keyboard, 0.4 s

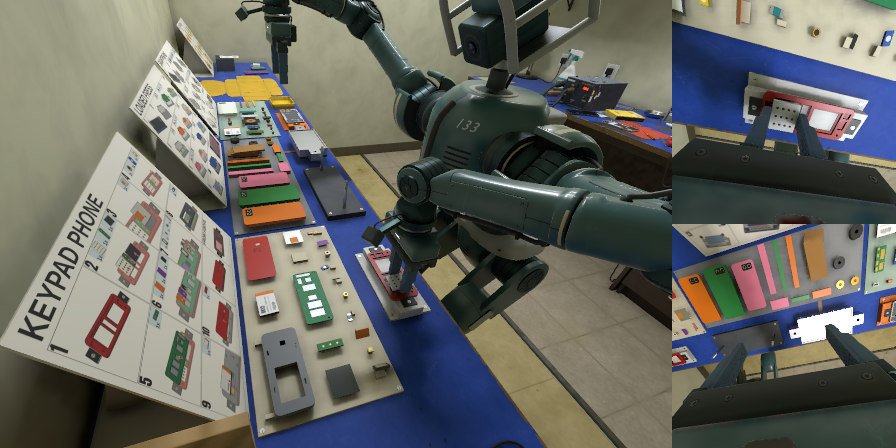R -141 200 945, 0 100 0, -30 0 95, 110. L 145 439 436, 1 100 1, -31 -1 95, 36. Base. Camera 480, 3 59 81, 100 -5 0

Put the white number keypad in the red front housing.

L> f5 w1 x1
